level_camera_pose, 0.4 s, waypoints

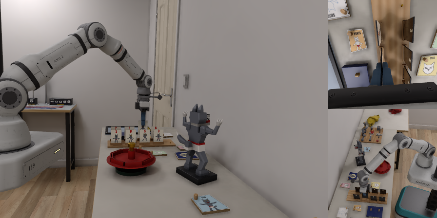R -102 244 1224, 0 100 0, 23 0 -97, 2. Camera 351, 1 13 99, 100 -5 0
R474561556500600500523500403002

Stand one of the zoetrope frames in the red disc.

R471544540500600500535500406000
